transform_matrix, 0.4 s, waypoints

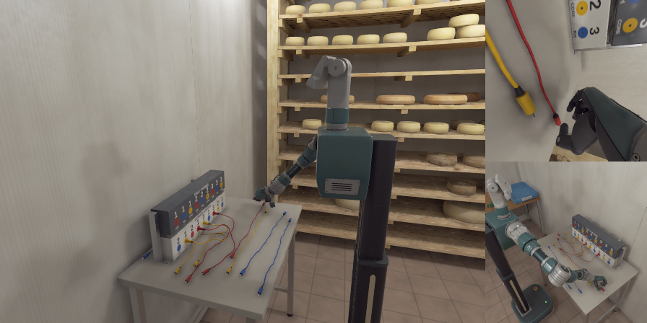R 412 -594 25, -1 -69 -72, 100 -2 0, 14, tips 17 27 106, 17 68 108, 6 44 74, -10 40 66, -21 39 60. Base. Camera 121 1009 733, 24 -93 -27, -97 -25 -2
matrix: 0.011 1.000 -0.012 0.412 0.720 -0.016 -0.694 -0.594 -0.694 -0.001 -0.720 0.025; gripper: 0.014; thumb: 0.017 0.027 0.106; index: 0.017 0.068 0.108; middle: 0.006 0.044 0.074; ring: -0.010 0.040 0.066; little: -0.021 0.039 0.060
base: 0.000 0.000 0.000

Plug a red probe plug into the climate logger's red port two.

matrix: 0.037 0.999 -0.035 0.411 0.716 -0.051 -0.696 -0.598 -0.697 0.001 -0.717 0.021; thumb: 0.018 0.027 0.107; little: -0.022 0.040 0.059
